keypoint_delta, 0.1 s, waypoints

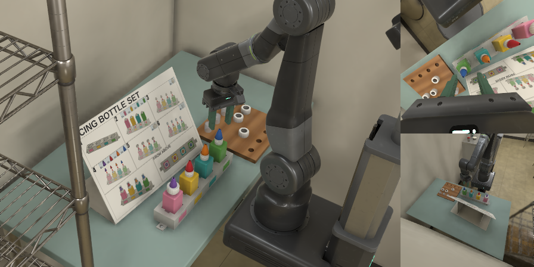R 123 1045 1262, -1 100 -1, -86 -1 -52, 47. Base. Camera 1242, 4 65 76, 100 -6 0

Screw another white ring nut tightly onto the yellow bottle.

R527516540490498518515500488 B500500500
